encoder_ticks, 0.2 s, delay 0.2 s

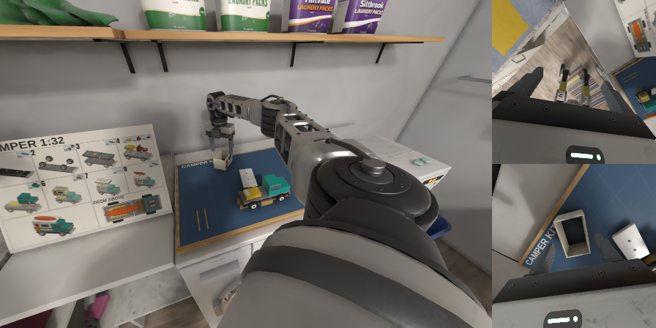R joints 84 56 -86 43 -92 87 -118, 506 -546 95, 0 0 -100, -97 -25 0, 74. L joints 133 21 -113 79 -51 94 -129, 457 102 345, 0 0 -100, 0 -100 0, 110. Torso joints 431. Base. Head -58 36. Camera 86 -74 469, 43 -69 -59, -85 -53 0
3009,2689,1068,2536,1004,3041,704,74,3557,2292,767,2946,1469,3116,579,110,431,0,0,2048,1388,2457

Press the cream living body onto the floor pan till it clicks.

2974,2678,1069,2517,1012,3007,690,74,3557,2292,767,2945,1469,3116,579,110,431,0,0,2048,1389,2457
